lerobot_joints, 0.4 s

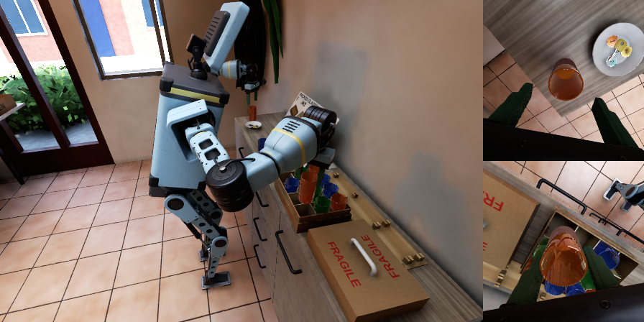R joints 121 87 -86 114 98 -104 -14, 361 -467 210, 0 2 -100, -68 74 1, 55. L joints 122 79 -101 99 -87 91 -28, 434 495 143, 0 0 -100, -74 -68 0, 82. Torso joints 467. Base. Camera 24 -1004 689, 17 81 -56, 97 -23 -3
{"right_j1.pos": 121.0, "right_j2.pos": 87.3, "right_j3.pos": -86.4, "right_j4.pos": 114.4, "right_j5.pos": 98.1, "right_j6.pos": -103.8, "right_j7.pos": -14.4, "right_grip.pos": 50, "left_j1.pos": 121.6, "left_j2.pos": 78.6, "left_j3.pos": -101.1, "left_j4.pos": 98.7, "left_j5.pos": -87.1, "left_j6.pos": 91.1, "left_j7.pos": -27.5, "left_grip.pos": 74, "t1.pos": 467.5, "forward.pos": 0.0, "left.pos": 0.0, "turn_left.pos": 0.0}

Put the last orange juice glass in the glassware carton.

{"right_j1.pos": 120.8, "right_j2.pos": 88.0, "right_j3.pos": -86.2, "right_j4.pos": 113.5, "right_j5.pos": 97.5, "right_j6.pos": -104.1, "right_j7.pos": -15.9, "right_grip.pos": 44, "left_j1.pos": 121.6, "left_j2.pos": 78.6, "left_j3.pos": -101.1, "left_j4.pos": 98.7, "left_j5.pos": -87.2, "left_j6.pos": 91.1, "left_j7.pos": -27.5, "left_grip.pos": 74, "t1.pos": 467.5, "forward.pos": 0.0, "left.pos": -0.2, "turn_left.pos": 0.0}
